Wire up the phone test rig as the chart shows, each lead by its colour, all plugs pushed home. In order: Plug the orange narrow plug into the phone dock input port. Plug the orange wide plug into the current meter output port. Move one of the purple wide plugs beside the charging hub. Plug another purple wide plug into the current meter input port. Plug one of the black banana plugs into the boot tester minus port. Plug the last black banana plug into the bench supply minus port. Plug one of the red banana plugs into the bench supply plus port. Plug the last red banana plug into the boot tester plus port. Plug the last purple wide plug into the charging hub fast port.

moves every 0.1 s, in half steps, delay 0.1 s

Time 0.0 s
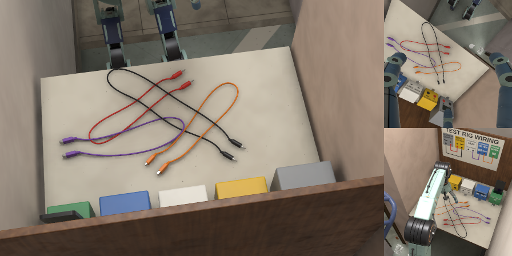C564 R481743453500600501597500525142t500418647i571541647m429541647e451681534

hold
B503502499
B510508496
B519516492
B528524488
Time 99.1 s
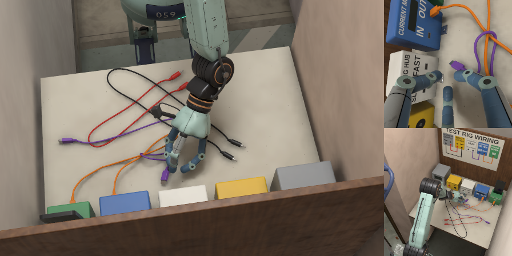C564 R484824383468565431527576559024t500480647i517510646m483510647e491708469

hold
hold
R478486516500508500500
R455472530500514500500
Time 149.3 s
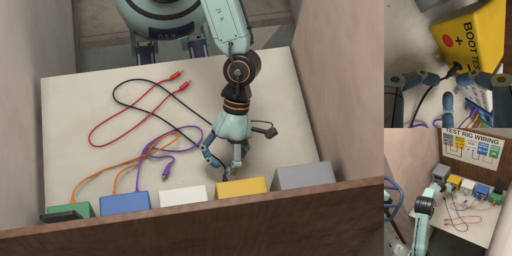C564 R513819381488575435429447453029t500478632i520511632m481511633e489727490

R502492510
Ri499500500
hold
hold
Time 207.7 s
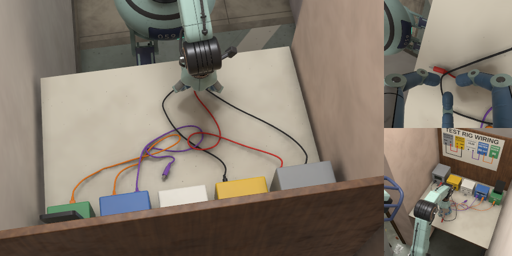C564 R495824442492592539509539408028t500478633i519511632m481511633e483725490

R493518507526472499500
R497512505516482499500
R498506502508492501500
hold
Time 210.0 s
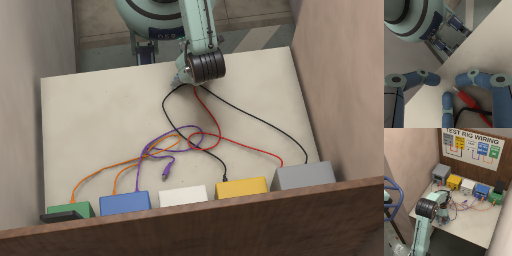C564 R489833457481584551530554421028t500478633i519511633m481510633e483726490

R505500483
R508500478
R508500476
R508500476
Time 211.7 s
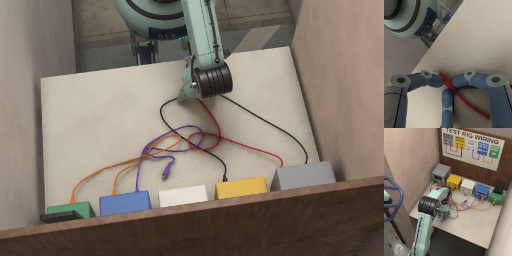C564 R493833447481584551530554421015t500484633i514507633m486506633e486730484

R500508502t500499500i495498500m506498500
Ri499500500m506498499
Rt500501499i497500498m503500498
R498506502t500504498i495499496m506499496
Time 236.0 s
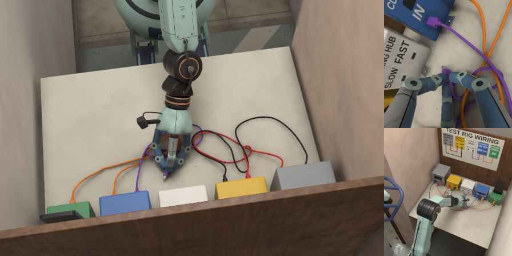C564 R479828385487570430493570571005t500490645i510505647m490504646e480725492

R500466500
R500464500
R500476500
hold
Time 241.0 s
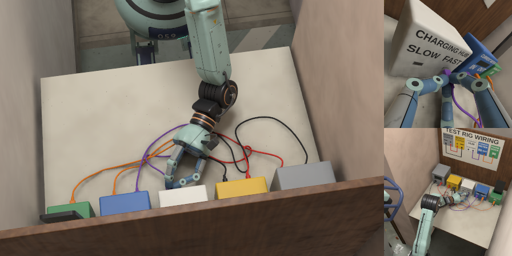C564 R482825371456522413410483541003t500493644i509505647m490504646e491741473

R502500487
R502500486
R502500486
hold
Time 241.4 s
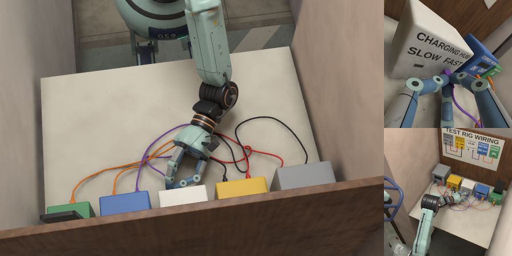C564 R482825370456522413410483541003t500493644i509505647m490504646e492741472

R500500488
hold
R500500488
hold
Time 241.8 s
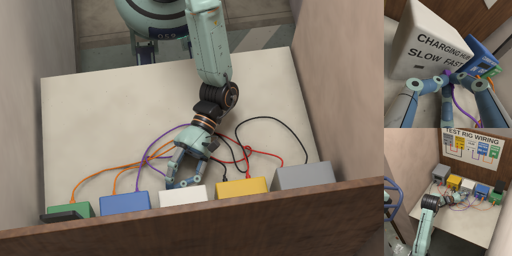C564 R482825369456522413410483541002t500493644i509506647m490503646e492741472

hold
R497502494
R498502498t500509495i480486486m523493487
R496502503
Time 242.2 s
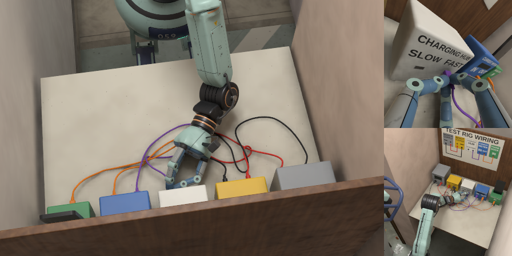C564 R482825369457521412410483541002t500494644i508506647m489501646e492741472

R496502503m523495487
hold
R498502502
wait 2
R498500500t500508495i484489489m518497490
Rt500503498i494496497m506499497
R498500498t500499500i501501500m499501500
R499500496t500497500i503502500m497502500
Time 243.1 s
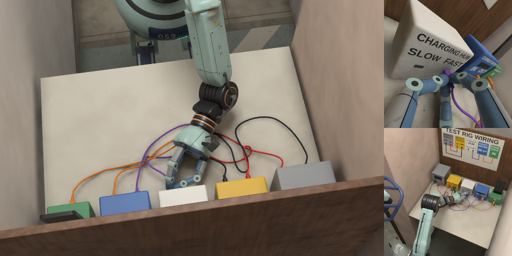C564 R482825370457521412410483540004t500492644i509505647m489501646e492741473

Rt500495500i504502500m496503500
Rt500489501i508505499m493508499
R500498500t500489502i506504500m495508500
R501496504t500494502i504502500
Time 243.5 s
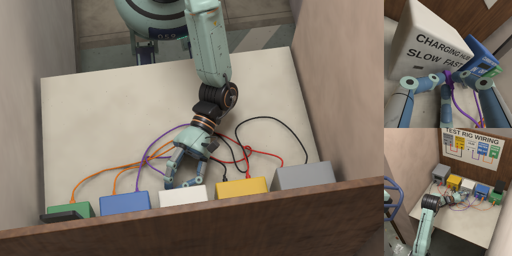C564 R482825369457521413410483541021t500482645i516510646m483507646e491741472

R502494510m500502501
R501494516
R503492526m501500500
R504490536
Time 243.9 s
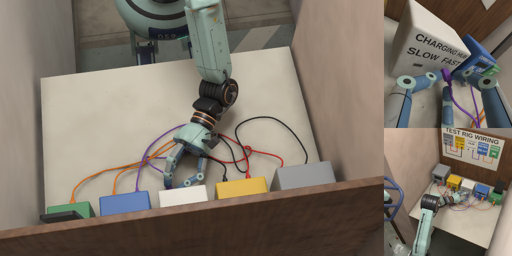C564 R482824372457521412410483540024t500480647i517510647m482509647e491740474

R506490546m502501499
R506492546
R503494528
hold
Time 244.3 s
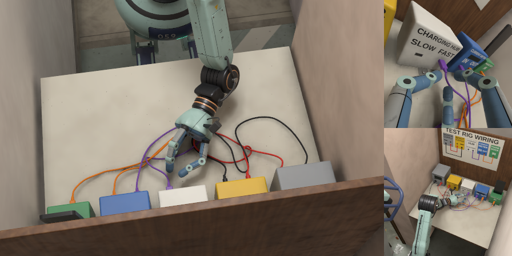C564 R483821381457521412410483540023t500480647i517510647m483510646e491735479

R500500500
hold
R501498504t500494500i505503500m495503500
R500488522t500486500i512507500m488507500
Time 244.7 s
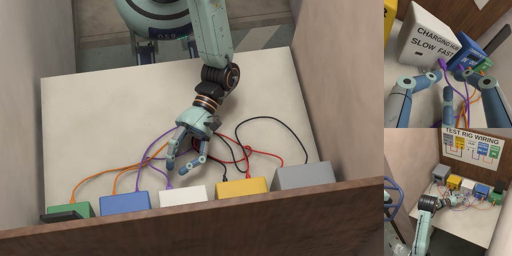C564 R483821381457521412410483540026t500479647i518510647m482510646e491735479

R497474543
R495458564
R495450578
R497446586
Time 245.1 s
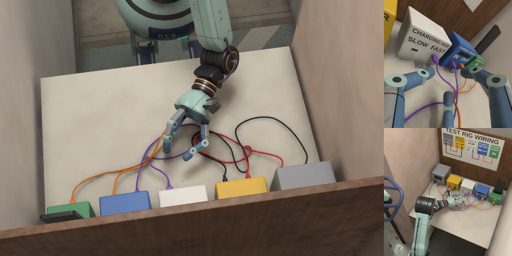C564 R482813394457521412410483540050t500466647i529517647m472517646e488726491

R497446586m499500500
R497446584
R496448582
R495460566
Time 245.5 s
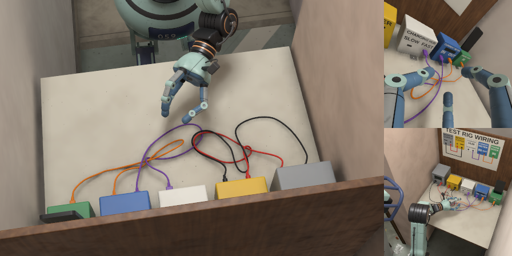C564 R482803410457521412410483540051t500466647i529517647m471517647e483719505

R498472545
R500486520
hold
R500500500
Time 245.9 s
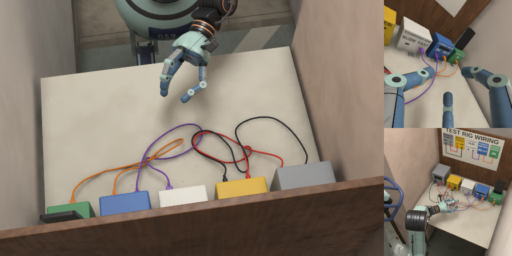C564 R481798419457521412410483540051t500466647i529517647m471517647e477715516

hold
hold
hold
hold
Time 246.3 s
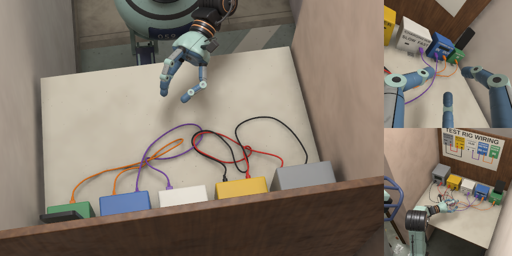C564 R481798419457521412410483540051t500466647i529517647m471517647e477715516

hold
hold
hold
hold
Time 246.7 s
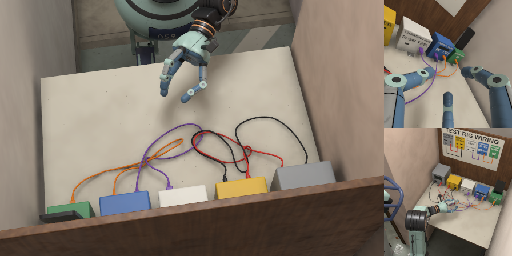C564 R481798418457521412410483540051t500466647i529517647m471517647e477715516

done
